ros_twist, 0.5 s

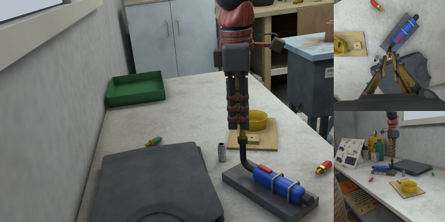R 691 -72 947, 0 -1 -100, 66 75 -1, 16. Camera 1091 444 1264, -37 -84 -40, -89 45 -12

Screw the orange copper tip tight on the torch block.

twist: {linear: {x: 0.002, y: 0.015, z: 0.001}, angular: {x: 0.01, y: 0.02, z: 2.18}}
gripper: {position: 0.016}
